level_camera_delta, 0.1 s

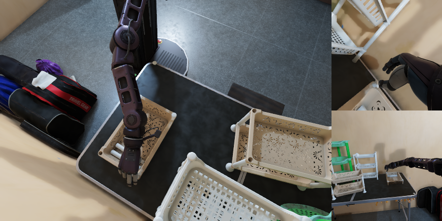R -96 688 47, -6 88 -48, -10 -48 -87, 25, tips 12 20 104, 20 58 105, 5 58 105, -8 34 56, -18 33 50. Camera 1475, 1 92 39, 100 -1 0

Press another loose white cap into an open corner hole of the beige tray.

R499501494494500500500t500500500i500500500m500499500r500500500l500500500
